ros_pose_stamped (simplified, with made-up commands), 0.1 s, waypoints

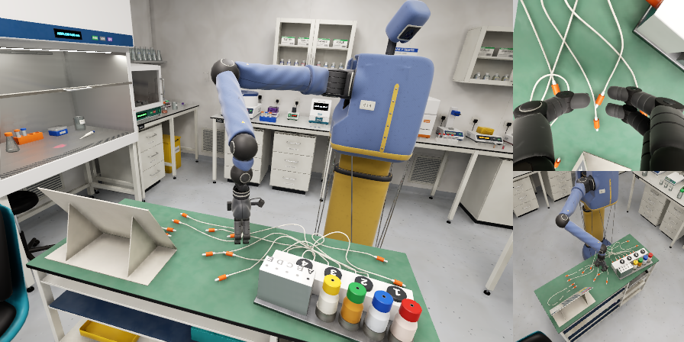R 764 -405 86, -4 1 -100, 87 50 -3, 24, tips 0 -24 158, 15 23 160, -15 22 160. Base. Camera 1560 -61 718, -86 -32 -38, -37 93 6
pose: {position: {x: 0.7645, y: -0.4052, z: 0.0858}, orientation: {x: -0.502, y: -0.865, z: 0.006, w: 0.022}}
gripper: {position: 0.0245}
thumb: {thumb_x: 0.0000, thumb_y: -0.0243, thumb_z: 0.1584}
index: {index_x: 0.0152, index_y: 0.0227, index_z: 0.1600}
middle: {middle_x: -0.0152, middle_y: 0.0225, middle_z: 0.1599}
base: {forward: 0.0000, left: 0.0000, turn_left: 0.000}

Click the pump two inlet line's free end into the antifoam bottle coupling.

pose: {position: {x: 0.7991, y: -0.4624, z: 0.0720}, orientation: {x: -0.574, y: -0.819, z: -0.004, w: 0.004}}
gripper: {position: 0.0247}
thumb: {thumb_x: 0.0000, thumb_y: -0.0246, thumb_z: 0.1588}
index: {index_x: 0.0152, index_y: 0.0232, index_z: 0.1601}
middle: {middle_x: -0.0152, middle_y: 0.0224, middle_z: 0.1600}
base: {forward: 0.0001, left: 0.0007, turn_left: 0.000}
